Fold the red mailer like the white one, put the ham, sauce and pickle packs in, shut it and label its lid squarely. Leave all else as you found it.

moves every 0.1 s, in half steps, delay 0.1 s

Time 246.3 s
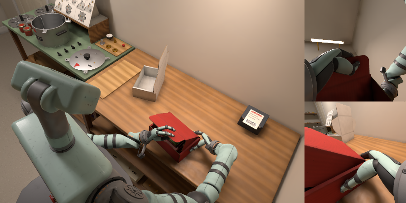C548 R558736399425564513516499599080t513490603i516595602m503590605e546699313 L530707388599501486499600497003t523450595i521443605m504427605e415728393

Ri503490504 L520514520
Rt500499500i503488505m501498500 L522516521
Ri504486506 L523516517m500500501
Ri504484506m501497500 L524514515
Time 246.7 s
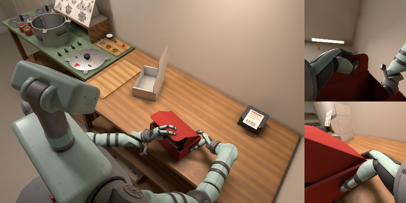C548 R559736400424564513516499599080t513490603i514597601m503592605e546699314 L532709390599500487499600497001t523447592i522439605m504427605e417728394

Ri504483506m501497500 L522514512
Ri504483506 L517512509
Ri504483505 L509506506
Ri504484505m500500501
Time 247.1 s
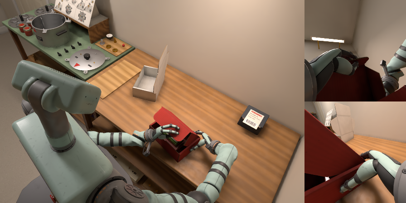C548 R559736400424564513516499599080t513489603i517592603m504589605e546699313 L536711393599500487499600497005t519450595i523438606m504427606e421727395

Ri503484504m500501500
hold
Ri502487503
hold
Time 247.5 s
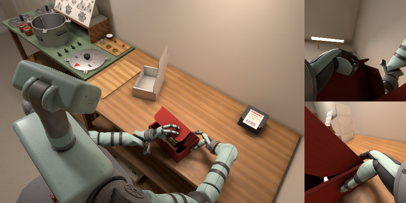C548 R559736399425564513516499599080t513489603i519588605m504589605e546699313 L536711393599501487499600497006t518451596i523439606m504426606e421727395

hold
Ri501488503 Le504504480
Ri501489503 Lm500501499e505506462
Lm500502498e506504458
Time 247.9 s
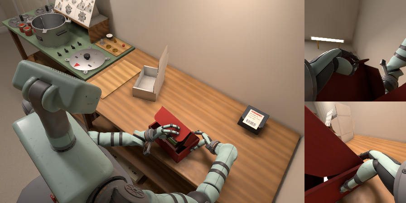C548 R559736400425564513516499599080t513489603i519587605m504590605e546700313 L536711393599501487499600497006t517452596i523439606m504426606e421727391

Lm499502498e508500457
Ri501490502 L498500500t501491494i496516496m500501500e507500467
L493498497500500502500t501500500i500500501m500499501e496502487
Ri500492502 L489496494502502502500t500501500i500499500m500498501e490502498
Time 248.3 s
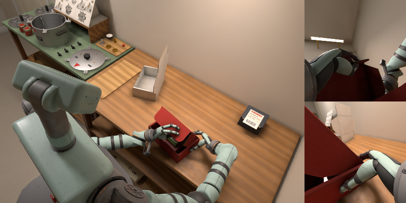C548 R559736399425564513516499599080t513489603i519586605m504590605e546700313 L536711392599501486499600497007t517452596i523439606m503427605e422728384

L487494493501504504500t500501500i501499500m500497501
Ri500496501 L487492491497502504500t500502500i500500499m500497500
L484492489495500505500t500503500i500499499m500497500
Rt500502500i500498500 L479494484495500507500t498520506i498494499m500492500
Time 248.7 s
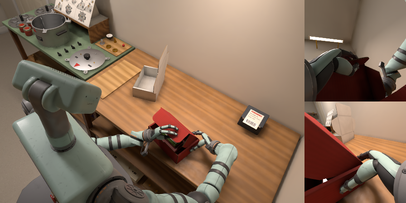C548 R558736399425564513515499599080t513488603i519584606m504590605e546699313 L533711391599502484497600497011t517453596i524435606m503424606e419728384

Rt500502501i500499500 L472494478495500507500t497534508i497488499m500487500
Ri499500499 L469492473492500509500t496537507i494484499m500486498
L465488471487500514500t497528503i495487499m500492498
Ri499499500 L461480470481500523500i496495500m500498500
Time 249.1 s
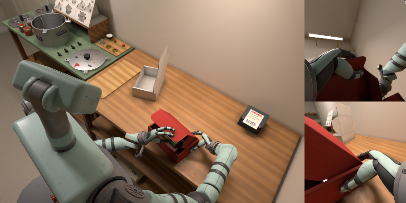C548 R558736399424564512515499599080t513489603i519585605m504590605e546700313 L528710386598508484491599492052t515482604i521423605m503411605e412729380

Ri499497501 L458474467474500530500t499508500i499503501m500502501
Rt500501500i499495501 L468472475474500528500i500506501m500504501
Ri500495501 L491470494484498521500m500505500
Ri500495501 L509466508488496520500m500505500
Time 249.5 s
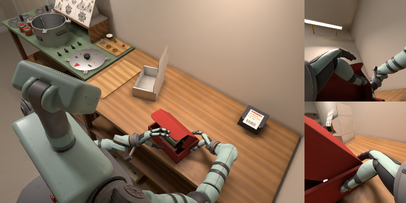C548 R558736399424564512515499599080t513490603i517584605m504590605e546699313 L520706379595524482471592475070t513498605i517420605m503411605e401730379

Ri500494501 L516462513485496526500t500501500m500505500
Ri500494501 L515458515482496527500m500504500
Ri500494501 L515454515482494527500m500504500
Ri500494502 L517458518484494529500m500504500
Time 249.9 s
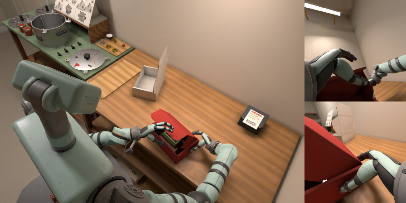C548 R558736399424564512515499599080t512489603i517581606m504590605e546699313 L524697382589541480454580461067t512499605i518422605m503417605e410729393

Ri500493502 L520464520484494529500m500505500e568486536
Ri500495501 L526472523484494529500e574480537
Rt501502500i500497500 L531478527482494529500m500502500e574474537
Rt501503500i500499500 L533484529484494529500e570470536
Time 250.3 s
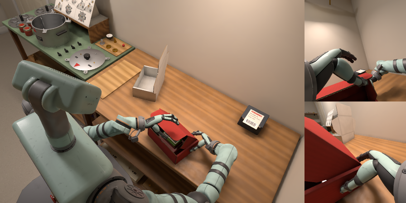C548 R558736399424564512515498599080t512489603i517578607m504590605e546700313 L528691386580555477441565451064t512499605i518422605m503422605e421726399

Ri500500499 L531486530484494528500e566466537
Rt501503500i500501500 L527488528487494524500e555468533
Rt501504501i501500500 L522490523490496518500e544472525
Ri500498501 L512494513494498511500e528482516
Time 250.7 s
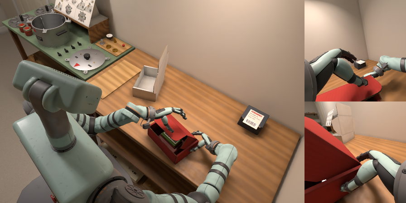C548 R558736399424564512515499599080t513491603i517579606m504590605e546700313 L536689392568568472432545442064t512499605i518422605m503422605e436719407

Ri500499500 L501496504497498504500e511492506
L498496502
Ri500501499 L496496501500500500500
hold
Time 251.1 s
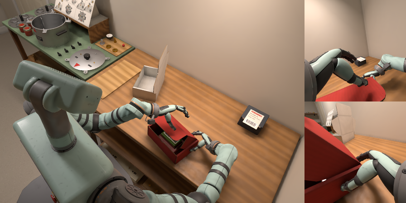C548 R558736399424564512515499599079t513493603i517579606m504590605e546700313 L538688394565570471431539439064t512499605i518422605m503422605e439716409

hold
Ri500501501
Ri500506500
Ri500508498
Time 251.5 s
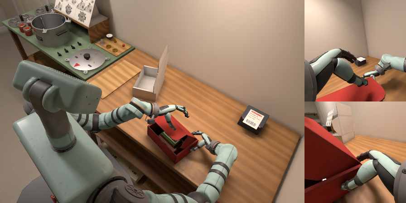C548 R558736399424564512515499599079t513494603i518582606m504590605e546700313 L538689394565570471430539440064t512499605i518422605m503422605e439716409

hold
hold
hold
hold
hold
hold
hold
hold
Rt501501500
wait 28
Rt502501500
hold
hold
R496496499500502500500t501501500 L493508497500502500500e489500512
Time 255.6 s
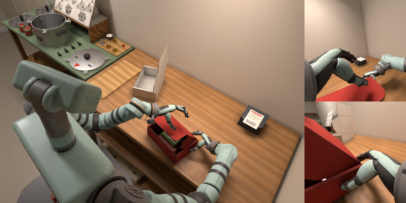C548 R558736399424564512515499599080t514494603i517587605m504590605e546700313 L537689394565570471430539440064t512499605i518422605m503422605e439716409

R493496495500504500500 L485524493500504500500e474498530
R491496494500506500500 L481536492500504500500e466498536
R491496494500508500500 L483544491e465504522
L485546491e467512504
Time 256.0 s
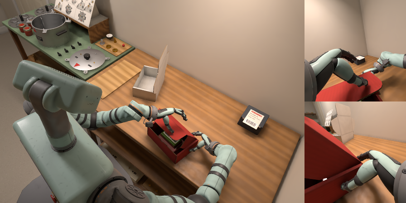C548 R558736398425564515518499598080t513494603i517587605m504590605e546701309 L535695393564571470429539441064t513499605i518422605m503422605e432717415

L487544491e468514496
R496498499 L491544494e473514495
L496542499t499499499e478510498
L501536504
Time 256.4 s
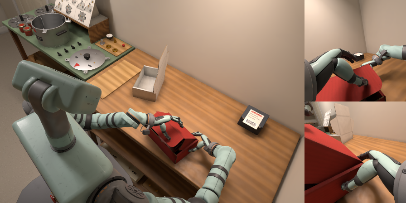C548 R557736398425564516519498598080t513494603i517588605m504590605e546701308 L533704391564571469429539441065t513500605i518422605m503422605e427719414

L507532507
L510530510497500504500
L514526513492500511500
L514520513490500510500t498498500
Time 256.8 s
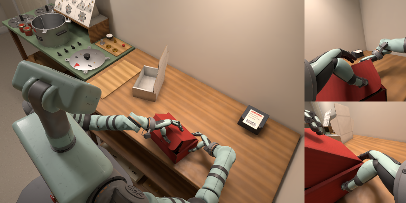C548 R557736398425564516519499598080t513494603i517588605m504590605e546702308 L535712392563571468428537441065t514500604i518422605m503422605e425720414

L514516513492500509500t497498500
Rt502500500 L512514513491500513500
Rt500495500i500497501m500498500 L510512510486500518500t496497501
Rt499499501i500494502m500497501 L507506507489498514500
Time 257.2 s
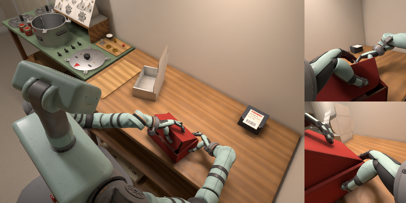C548 R557736398425564516519499598080t513494603i517589604m504589605e546702308 L538717395555574461425523438065t514500604i518422605m503422605e430717416

Rm500497501 L502500502
Rt500498500i501502499m500502500 L500498500500500500500t496494500
hold
Ri501503499 L498498500t496493500
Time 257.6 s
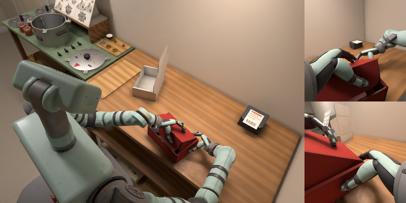C548 R557736398425564516520499598080t513490603i517588605m504588606e546702308 L539718396551575459424517437067t513502604i518422605m503422605e431717416

Lt497495501i500498500m500498500
L498502502503500496500
L496510501508500491500t497496501
Ri501500500 L494516499508500491500
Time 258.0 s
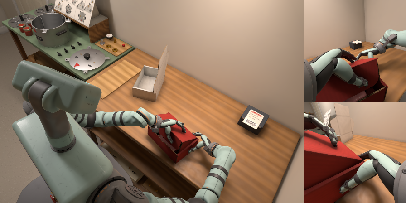C548 R557736398425564516520499598080t513489603i518591604m504590605e545702308 L538719396553575460425520437068t512501605i518421605m504421605e429718415

L493516497505500493500
Ri501499500 L491516494510500490500
L491516492515500487500t499497500i500501500
L492510490511498494500t500494501i500504501m499505501
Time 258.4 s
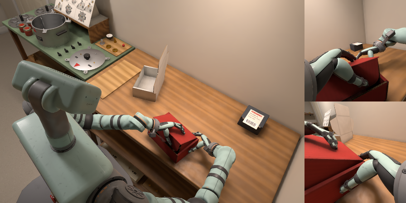C548 R557736398425564516520499598080t513489603i518590604m504590605e546702308 L537723395558574465426530439069t512501605i518421605m504418605e425720413

Ri501500500 L491506492503498507500t501489501i500507501m499507501e503500496
L493504493497498516500t500491501e513494505
L494504491494498519500t500496500i500501500m499508500e518490510
L492504490494498521500t500497500m499507500e523484519
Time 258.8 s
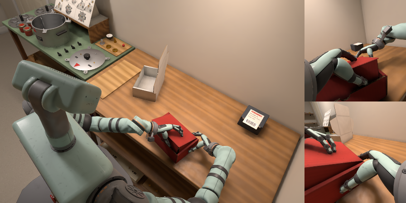C548 R557736398425564516520499598080t513489603i518589604m504590605e545702308 L536724394555577468426527438065t512498605i518426606m505416605e427720413

L492504490494498521500e524484515
L493504493491500523500t501495501
Ri500501499 L493504493491500525500t501495501i500501500e527486507
L493506493494500521500t501494500i500502500m498510501e526484513
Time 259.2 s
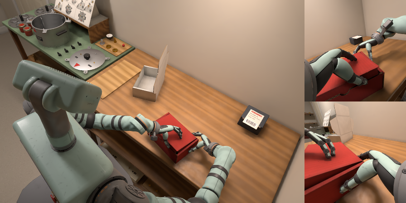C548 R557736398425564516520499598080t513489603i518588605m504590605e545702308 L535725392544583465424514437065t512497605i518425606m505414605e430718415

L495508493497500516500t500494500i500503500e519484516
Ri500502499 L496510497498500510500t500495500i500503500m498509501e512490511
L496508497t500509499i500494499m498502500e506496503
Ri500503499 Lm498503501
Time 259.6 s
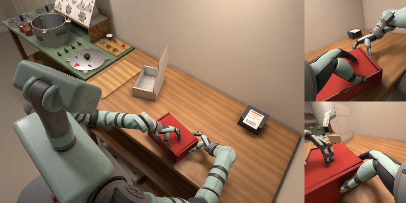C548 R557736398425564516520499598080t513489603i518588605m504590605e545702308 L534727392535586463423505436055t513491606i518428606m506418605e434715418

L496508497t499511498
Lt500505499m497505501
Lt500502500
Rt500501500i500498500m500499500 Lt500498500i500501500m496505501
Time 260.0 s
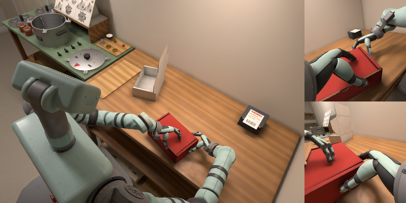C548 R557736398425564516520499598080t513489603i518590604m504590605e545702308 L534727392536586464423505436070t513502604i518421605m506417604e434715418

R512492492t500507501i500493501m500493500 L498492498t500492500i500507500m497509501
R530484481t499511501i500489501m500488500 L496474497t500488500i500512500m497514501
R543468470t499512501i500491501m500488500 L494454499502508502500t500488500i500512500m499513500
R546450462t500514500i500489500m500488500 L489444502508520500500t500488500i500512500m500512500
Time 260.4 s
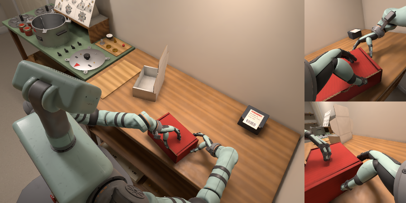C548 R562734395425564516520499598071t513497604i518581605m504581605e548699307 L534724392534586463422504437052t513493604i518430605m503427605e435713419

R545434460503504494500t500503500i500497500m500499500 L484452507511532498500t500489500i500507500m500512500
R543422457504510489500t501513500i500490500m500496500 L481468513513538498500i500505500m500505500
R545438460508516479500t500504500i500496500m500497500 L479478514513540498500t500498500i500504500m500505500
R547464466514524470500i500495500m500495500 L479482514513542498500t500501500i500501500m500501500
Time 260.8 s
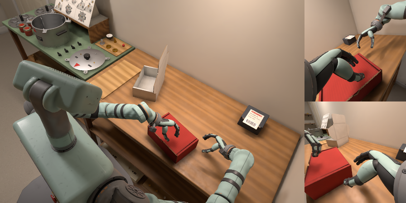C548 R572722387429567520523496597056t513506605i518574605m504575605e552695300 L531716393527589464411509455031t513482605i518438605m503439605e435708426

R547484470515528466500t500507500i500495500 L481484515515542497500t500491498i500507499m500505499
R544494472515528466500t500499500i500499500m500498500 L483486513515542497500t500498500i500501500m500502500
R544498474515528466500 L483486513515542499500t500491498i500506499m500503499
R543500476515528466500 L481486515515542499500t500503501i500498501m500499501
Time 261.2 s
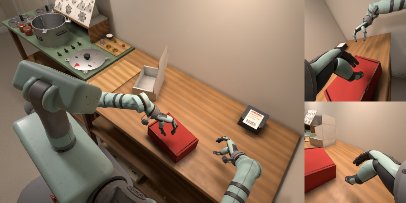C548 R584718381453579540539478589043t513513605i518568605m504571605e550697287 L527713396517593467402514487022t513477604i518443605m503442605e432701436

R543500476515530464500 L481486515515542497500
R541500476515530464500 L481486513513540496500i500497500
R541500476515528464500 L479486512513540498500t500502500
R543500476515528464500 L479488512515542499500
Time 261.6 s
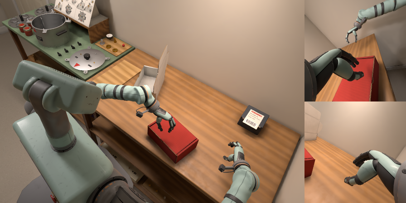C548 R595718376486581556549456576047t513509604i518569605m504570605e544703279 L523710399510596473403516521025t513479605i518442606m503441606e431693442

R543500478515528466500 L481486513515542497500
R543500478515530464500e458540514 L481486513515542497500
R543502478517530465500e459540521 L481488513515542499500
R543504480517528465500e469530522 L481486513515542499500
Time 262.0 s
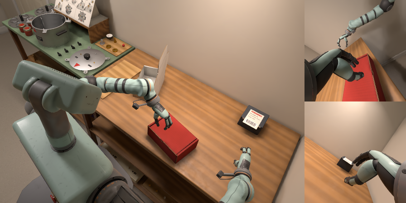C548 R608718370525571566548432556048t513509604i518569605m504570605e533713280 L518708403504599483418512556026t513480604i518442605m503441606e432686446

R543502480515528464500e474526530 L480486510515540499500
R543502478513528466500e461534562 L482488511515538499500
R538502481512526472500e453538593 L484490509513534498500
R529502487511522476500 L484490509511528498500
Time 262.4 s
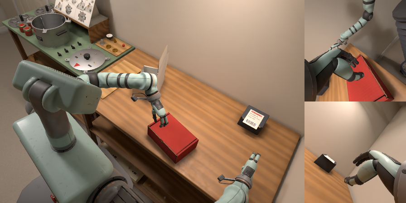C548 R618719366552556565539417540048t513509604i518569605m504570605e528718286 L515706405501600493436507577026t513480604i518442605m503441606e434682448

R515502495507514485500 L489492506506518499500
hold
hold
R498494500500500498500
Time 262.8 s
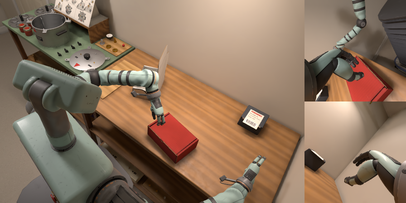C548 R623720364564546561533411532048t513509604i518569605m504570605e522721301 L513705407501600497448503585026t513480604i518442605m503441606e435680448

hold
hold
hold
R496496499 B506502505
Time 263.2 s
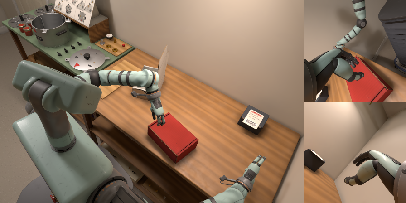C548 R623719364565545561533411531048t513509604i518569605m504570605e522721301 L513705407501600497448503585026t513480604i518442605m503441606e435680448

B519507517
B532513529
B540517537
B541517537
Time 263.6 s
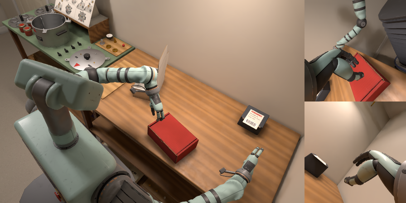C548 R625719384561545566530411533048t513509604i518569605m504570605e529721320 L512704419502600498442502582026t513480604i518442605m503441606e431680460

B533514530
B519508518
hold
hold
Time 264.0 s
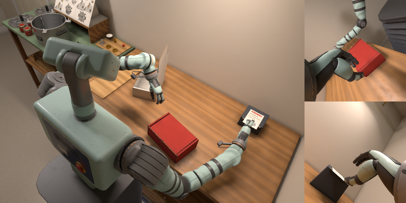C548 R627721414555546569528411537048t513509604i518569605m504570605e534722334 L512706441501600496436504577026t513480604i518442605m503441606e428680468

hold
hold
hold
hold
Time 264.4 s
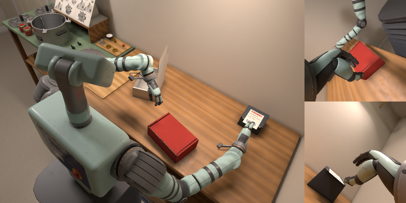C548 R626719410555545570528411535048t513509604i518569605m504570605e534721335 L511704437502600498436503577026t513480604i518442605m503441606e428680468

hold
hold
hold
hold
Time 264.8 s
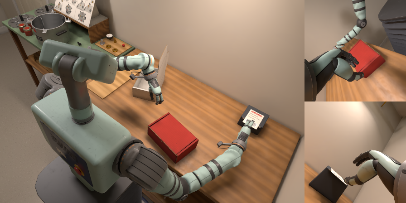C548 R626719411555545570528411536048t513509604i518569605m504570605e534721334 L511705438502600498436503577026t513480604i518442605m503441606e428680468

R514520513t500505500i500495500m500495500
R529540528
R535544539i500495500m500495500
R537540542t500504500i500495500m500495500
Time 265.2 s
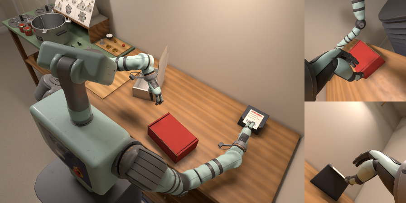C548 R630725415555545570528411536040t513513605i518565605m504566605e538717345 L511705438502600498436503577026t513480604i518442605m503441606e428680468

R529524538500502502500t500504500i500495500m500495500
R521506529t500504500i500495500m500495500
R509498514t500504500i500496500m500495500
Rt500504500i500496500m500495500
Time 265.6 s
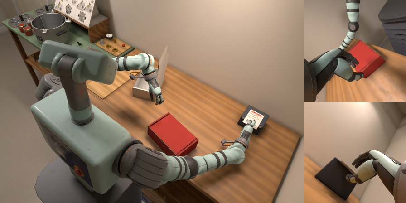C548 R637730423556545570528411535030t513517605i518559605m504560605e545708353 L511705438502600498436503577026t513480604i518442605m503441606e428680468

Rt500504500i500496500m500495500
Rt500504500i500496500m500495500
Rt500505500i500496500m500495500
Rt499505500i500496500m500495500
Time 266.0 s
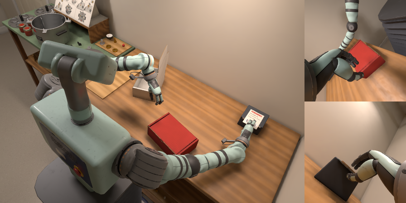C548 R637731423556546569529411535020t513521605i518555605m504554605e545708353 L511705438502600498436503577026t513480604i518442605m503441606e428680468

Rt499505500i500496500m500495500
Rt500505500i500495500m500495500
Rt500505500i500495500m499495500
Rt500505500i500495500m499495500
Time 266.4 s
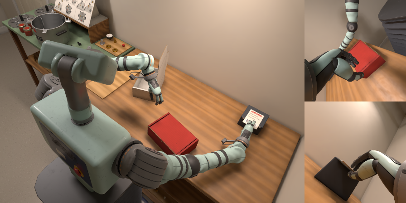C548 R637731423556546569529411535009t513527605i518550605m504548606e545708353 L511705438502600498436503577026t513480604i518442605m503441606e428680468

Rt500505500i500495500m500494500
Rt500505500i500495500m500499500
Rt500505500i500495500m500500499
Rt500504499i500497499m500496498
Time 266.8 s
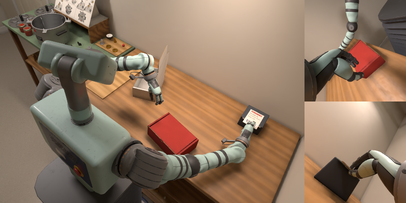C548 R637730423556546569529411535001t513532605i518545606m503546607e545708353 L511705438502600498436503577026t513480604i518442605m503441606e428680468

Rt501512495i499492496m501493497
Rt502519491i499488493m501491496
Rt502522490i499488494m501491496
hold
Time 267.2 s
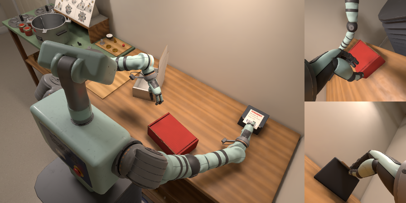C548 R637730423556545570529411535000t513532605i518543606m504544606e545708353 L511705438502600498436503577026t513480604i518442605m503441606e428680468

R496498499t502519491
R495492495
R491482492
R488468487t502518492i496488494
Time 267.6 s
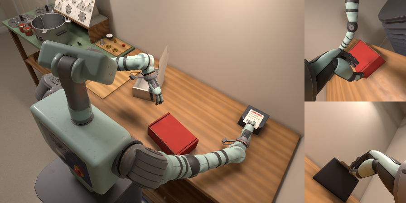C548 R637730423556545569529411535000t513534604i520543605m504544606e545709353 L511705438502600498436503577026t513480604i518442605m503441606e428680468

R483454482
R483436480
R485422483
R477414483500494498500e517510426
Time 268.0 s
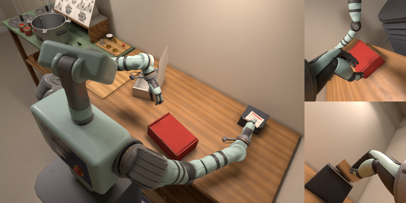C548 R634718419556546569529411536000t513536603i514543605m504542605e541715343 L511705438502600498436503577026t513480604i518442605m503441606e428680468

R463414483500488498500e531500402
R438440484502476500500e522498409
R420466482502466500500t502516493i502487494
R414482481500462500500
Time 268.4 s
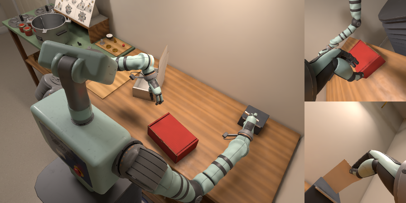C548 R626705416549546574525411538000t513536603i514543605m504542605e545715327 L511705438502600497436503577026t513480604i518442605m503441606e428680468

R414490483500460498500
R413494485502460498500t499517493i496490495
R415494485502462500500
R417494486500462500500
